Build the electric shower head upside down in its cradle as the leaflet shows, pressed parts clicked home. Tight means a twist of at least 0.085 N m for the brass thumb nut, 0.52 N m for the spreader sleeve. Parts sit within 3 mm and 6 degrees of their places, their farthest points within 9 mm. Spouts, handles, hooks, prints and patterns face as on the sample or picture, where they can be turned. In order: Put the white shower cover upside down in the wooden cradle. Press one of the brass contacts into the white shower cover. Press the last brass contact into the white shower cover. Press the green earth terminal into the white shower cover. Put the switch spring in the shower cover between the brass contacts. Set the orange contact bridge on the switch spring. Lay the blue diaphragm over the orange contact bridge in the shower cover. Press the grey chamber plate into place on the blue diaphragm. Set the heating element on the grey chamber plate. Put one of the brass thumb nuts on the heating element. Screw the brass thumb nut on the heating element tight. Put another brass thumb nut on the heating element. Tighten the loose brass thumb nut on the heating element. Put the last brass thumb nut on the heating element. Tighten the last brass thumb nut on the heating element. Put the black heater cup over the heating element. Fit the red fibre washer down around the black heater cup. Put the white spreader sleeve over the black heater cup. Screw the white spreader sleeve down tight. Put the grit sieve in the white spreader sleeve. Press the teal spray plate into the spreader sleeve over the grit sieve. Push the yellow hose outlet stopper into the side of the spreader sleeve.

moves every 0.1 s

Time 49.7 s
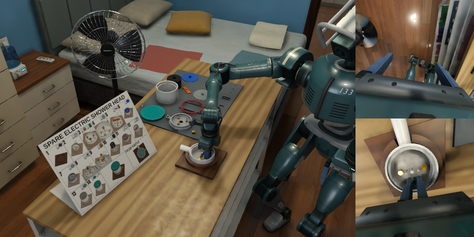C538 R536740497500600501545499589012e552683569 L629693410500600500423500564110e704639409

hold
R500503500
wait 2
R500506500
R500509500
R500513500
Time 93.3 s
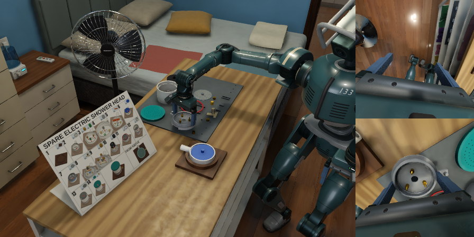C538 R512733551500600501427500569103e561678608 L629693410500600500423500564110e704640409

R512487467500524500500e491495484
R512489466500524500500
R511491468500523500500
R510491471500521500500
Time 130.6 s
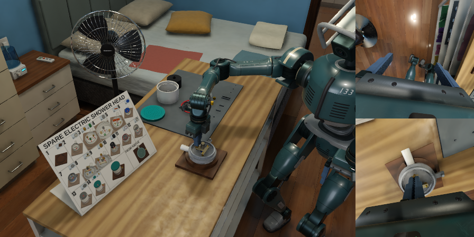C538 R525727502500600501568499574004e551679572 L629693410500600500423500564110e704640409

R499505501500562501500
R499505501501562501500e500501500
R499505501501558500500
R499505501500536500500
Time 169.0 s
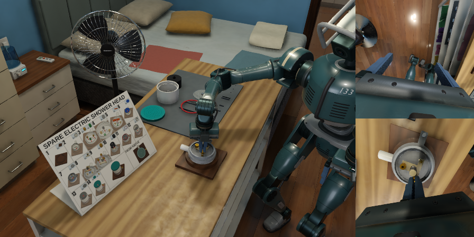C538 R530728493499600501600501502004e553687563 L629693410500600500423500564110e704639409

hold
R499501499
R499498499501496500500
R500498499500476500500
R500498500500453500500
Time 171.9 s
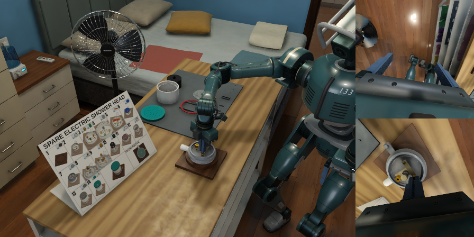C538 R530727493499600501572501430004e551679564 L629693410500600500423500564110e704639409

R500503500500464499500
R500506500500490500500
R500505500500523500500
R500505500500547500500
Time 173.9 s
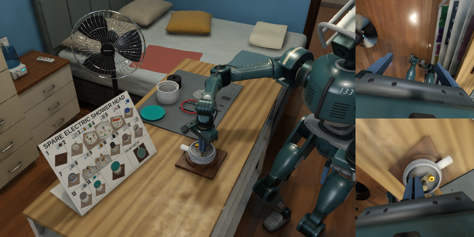C538 R530728493499600501437498577003e552683563 L629693410500600500423500564110e704639409

R500505499500538500500
hold
hold
R500505500500501500500
hold
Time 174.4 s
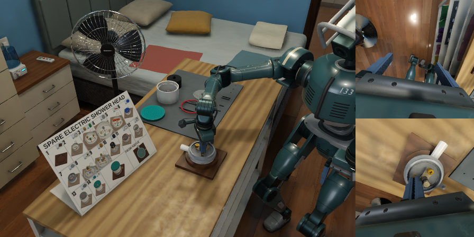C538 R530728493499600501476499597003e552684563 L629693410500600500423500564110e704639409

R500505500500505500500
R500505500500525500500
R500505500500548500500
R500505500500560500500
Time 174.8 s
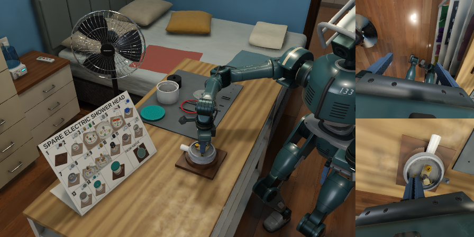C538 R530728493499600500510500599003e552684563 L629693410500600500423500564110e704639409

R500505499500562501500
R500505499500562501500
R499505499500562500500
R500505500500563500500
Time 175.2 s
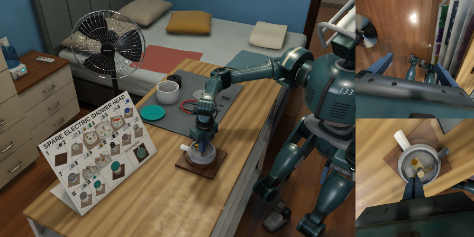C538 R530728493499600501584501555004e552686563 L629693410500600500423500564110e704639409

R500505500500559500500
R500505500500537500500
R500505499500515500500
hold
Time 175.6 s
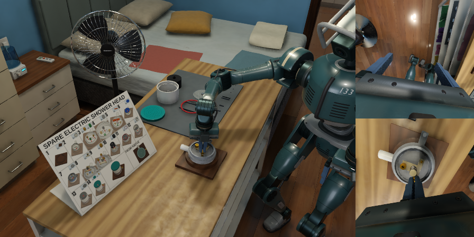C538 R530728493499600501600501504004e553687562 L629693410500600500423500564110e704639409

hold
hold
R500501500
R500498500500496500500
R500498500500476500500
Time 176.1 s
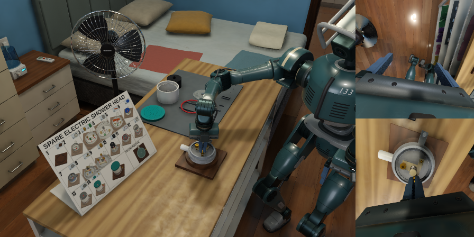C538 R530728493499600501600501505004e553687562 L629693410500600500423500564110e704639409

R500499500500453500500
R500500500500442500500
R499500500500440500500
R500500500501439499500
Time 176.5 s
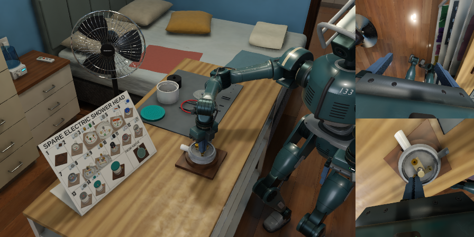C538 R530727493499600501577501564004e552686563 L629693410500600500423500564110e704639409

R500500500501438499500
R500500499500438499500
R500500500500438500500
R500500500500438500500
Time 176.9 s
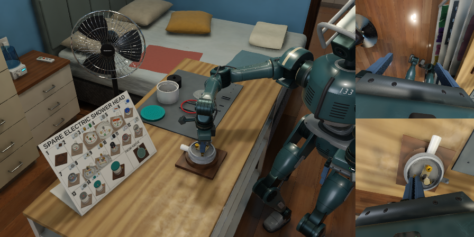C538 R530727493499600501487499599004e552684563 L629693410500600500423500564110e704639409

R500500500500438500500
R500500500500439499500
R500500500501439499500
R500500500501439500500
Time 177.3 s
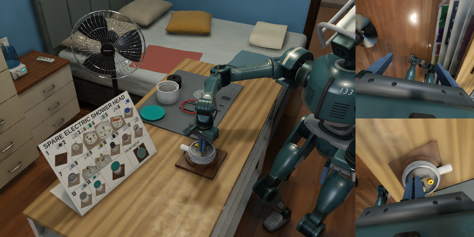C538 R530727493499600501421499561004e552682563 L629693410500600500423500564110e704639409

R500500500500439500500
R500500500500439499500
R500500500500438499500
R500500500500438499500
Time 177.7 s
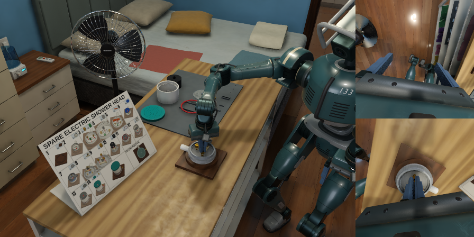C538 R530727493499600501403499476004e552681564 L629693410500600500423500564110e704639409

R500500500500439500500
R500500500501439500500
R500500500501438500500
R500500500501439499500
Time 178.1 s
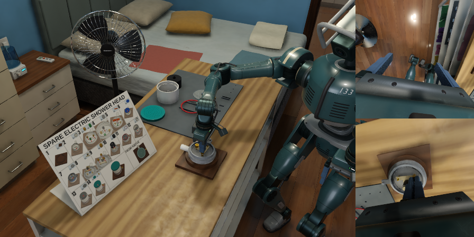C538 R530727493499600501469501405004e552680564 L629693410500600500423500564110e704639409

R500501500500443499500
R500503500500464499500
R500506500500491500500
R500505500500523500500
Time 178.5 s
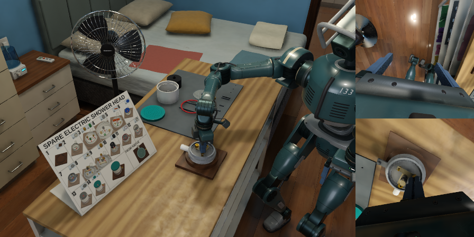C538 R530728493499600501520501402003e552680564 L629693410500600500423500564110e704639409

R500505500500547500500
R500505500500559500500
R500505500500562501500
R500505500500563501500
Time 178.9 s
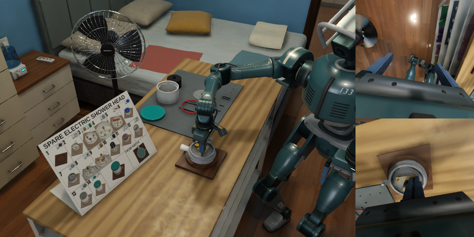C538 R530728493499600501458500409003e552681564 L629693410500600500423500564110e704639409

R500505500500563500500
R500505499500562500500
R500505499500563501500
R499505499500563501500
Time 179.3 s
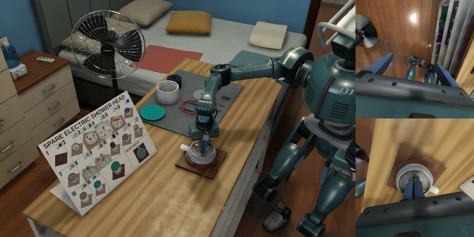C538 R530728493499600501401499488004e552682563 L629693410500600500423500564110e704639409

R500505500499562501500
R500505500499562501500
R500505500500563500500
R500505499500563500500
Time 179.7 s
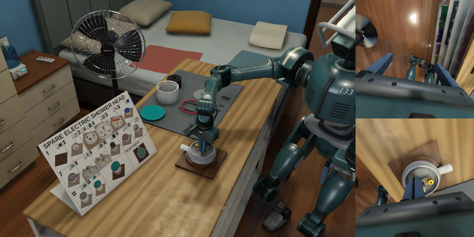C538 R530728493499600500421499561004e552684563 L629693410500600500423500564110e704639409

R499505499500563501500
R499505499500563501500
R500505500500562500500
R500505500500562500500
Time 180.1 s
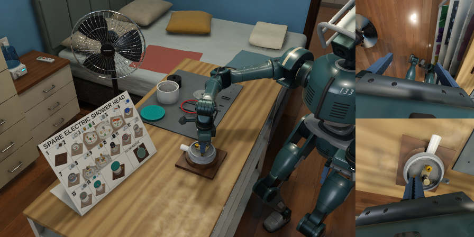C538 R530728493499600501510499600003e552685563 L629693410500600500423500564110e704639409

R500505500500562501500e500502499
R500505499500562501500
R500505499500562501500
R500505499500563500500
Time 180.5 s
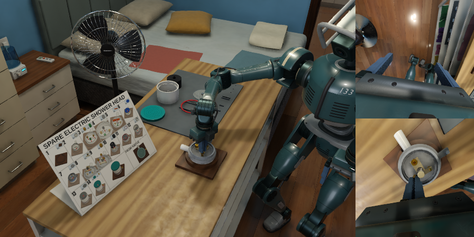C538 R530728493499600501584501555004e552686563 L629693410500600500423500564110e704640409

R500505499499559500500
R500505499499538500500
R500505500500515500500
hold
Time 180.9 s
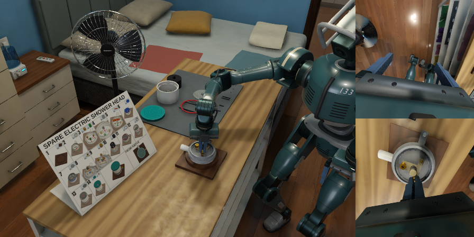C538 R530728493499600500600501503004e553688563 L629693410500600500423500564110e704639409

hold
R500501500
R500498500500496500500
R500498500500476500500
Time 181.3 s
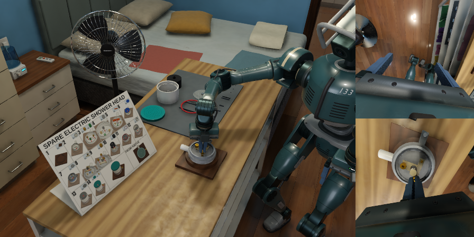C538 R530728493499600501600501504004e553688563 L629693410500600500423500564110e704640409

R500499500501453500500
R500500500501442500500
R499500499500439499500
R499500500500438499500
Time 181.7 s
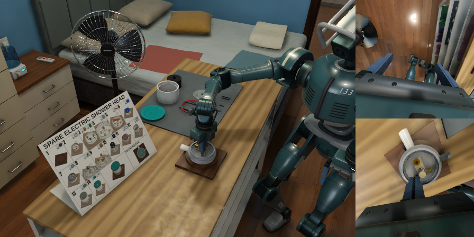C538 R530727493499600501560500580004e552686563 L629693410500600500423500564110e704639409

R500500500500438500500
R501500500500439500500
R500500500501439499500
R500500500501439499500
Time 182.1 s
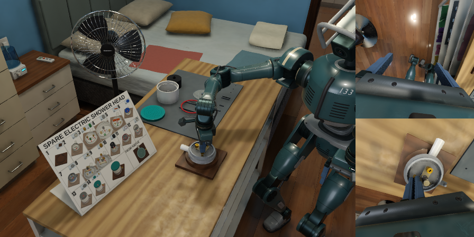C538 R530727493499600501476498597004e552684563 L629693410500600500423500564110e704639409

R500500500500439500500
R500500500500438500500
R500500500500438499500
R500500500500438499500
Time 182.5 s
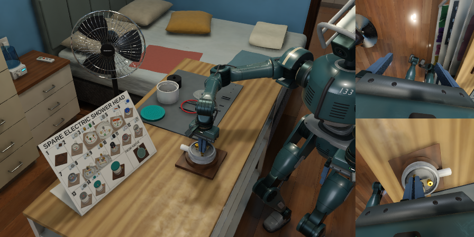C538 R530727493499600501409499541004e552683563 L629693410500600500423500564110e704639409

R500500500500438499500
R500500500501439500500
R500500500501439500500
R500500500500439499500
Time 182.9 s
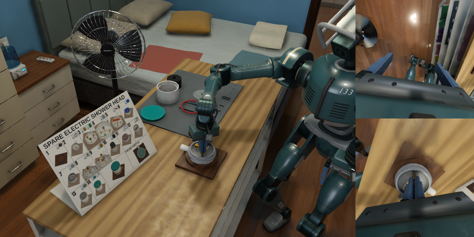C538 R530727493499600501410499455004e552681563 L629693410500600500423500564110e704639409

R500500500500439499500
R499500500500438499500
R500500500501438500500
R500500500501439500500
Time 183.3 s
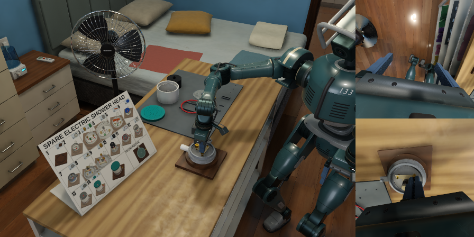C538 R530727493498600501479501402004e552680564 L629693410500600500423500564110e704639409

R500501500500442499500
R500503500500463499500
R500506500500490500500
R500505500500523500500
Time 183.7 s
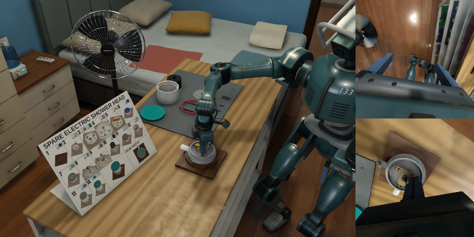C538 R530728493499600501517501402004e552680564 L629693410500600500423500564110e704639409

R500505500500548500500
R500505500500560500500
R500505500500562501500
R500505500500562501500
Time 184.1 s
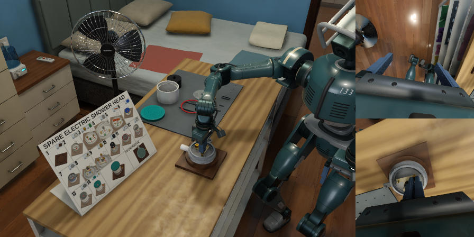C538 R530728493499600501439500421004e552681564 L629693410500600500423500564110e704639409

R500505499500562500500
R500505499499563500500
R500505499500563501500
R500505500500563501500
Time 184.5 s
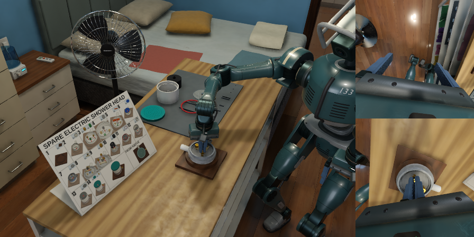C538 R530728493499600501400499499004e552682563 L629693410500600500423500564110e704640409

R500505499500563501500
R500505499499562500500
R500505499499563500500
R500505499500563501500
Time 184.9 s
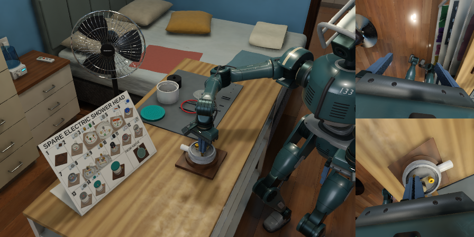C538 R530728493499600500436499577004e552684563 L629693410500600500423500564110e704640409

R500505499500563501500
R500505499500563501500
R499505500500562500500
R499505499500563500500
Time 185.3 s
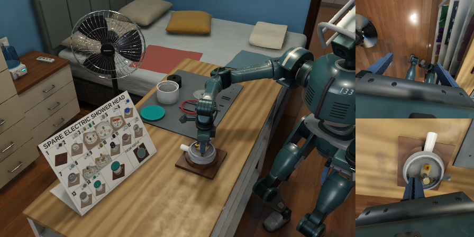C538 R530728493499600501510499600003e552686563 L629693410500600500423500564110e704639409

R500505499500563501500
R500505500500562501500
R499505500500562501500e501504501
R499505500500562501500e501504500
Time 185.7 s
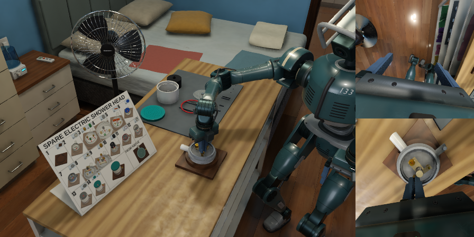C538 R530728493499600501589501546004e553687563 L629693410500600500423500564110e704639409

R499505499500559500500e501504499
R499505499500539500500
hold
hold
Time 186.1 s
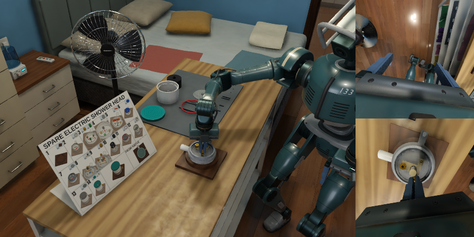C538 R530728493499600501600501503004e553688562 L629693410500600500423500564110e704640409

R500505500500501500500
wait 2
R500501500
R500498500500497500500
R500498500500478500500
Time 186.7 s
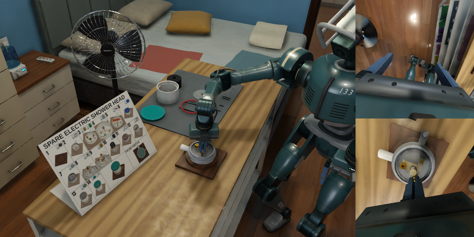C538 R530727493499600501600501508004e553688562 L629693410500600500423500564110e704640409

R500499500500457500500
R500500500500447500500
R499500500500444500500
R499500500501444500500
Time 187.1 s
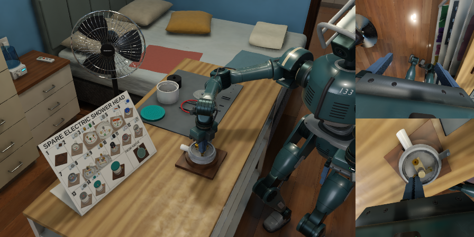C538 R530727493499600501566500575004e552686563 L629693410500600500423500564110e704639409

R500500500501444500500
R501500500500444499500
R500500500500443499500
R500500500500444500500
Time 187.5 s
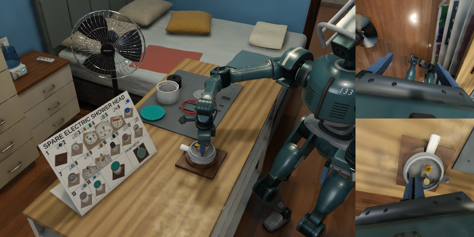C538 R530727493499600501490499600004e552684563 L629693410500600500423500564110e704639409

R500500500500443500500
R500500500501443500500
R500500500501444499500
R500500500500444499500
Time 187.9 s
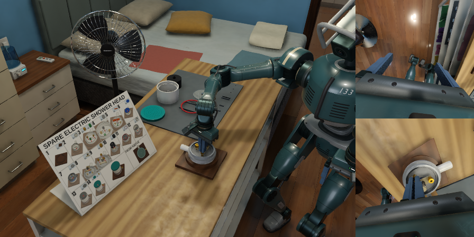C538 R530727493499600501420499560004e552683563 L629693410500600500423500564110e704639409

R500500500500444500500
R500500500500444500500
R500500500500444499500
R499500500501444499500
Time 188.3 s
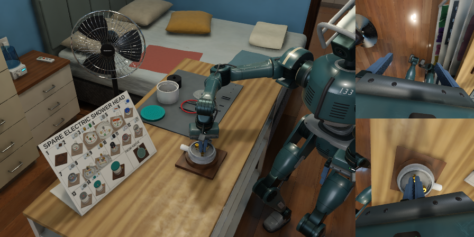C538 R530727493499600501402499483004e552682564 L629693410500600500423500564110e704639409

R500500500501444500500
R501500500500444500500
R500500500500444499500
R499500500500443499500
